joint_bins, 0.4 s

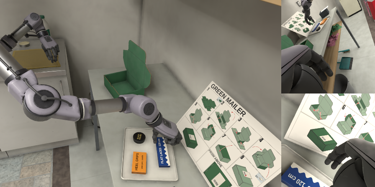R joints 5 49 64 28 -46 38, 430 -727 78, 0 0 -100, 68 -73 0, 63, tips 15 8 124, 24 86 126, 5 86 125, -11 40 66, -27 38 60. L joints 14 -1 105 45 -112 -72, 442 135 129, 1 -10 -99, 5 99 -10, 36, tips 15 -21 124, 23 -72 125, 5 -72 125, -11 -40 66, -27 -38 60. Torso joints 596. Base. Camera -92 -976 722, 65 49 -59, 64 -77 7

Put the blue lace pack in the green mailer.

145 110 94 118 147 112 144 128 131 128 128 126 128 128 125 128 128 128 128 128 128 128 128 128 128 128 128 128 95 128 128 128 128 128 128 128 128 128 128 128 128 128 128 128 128 128 128 128
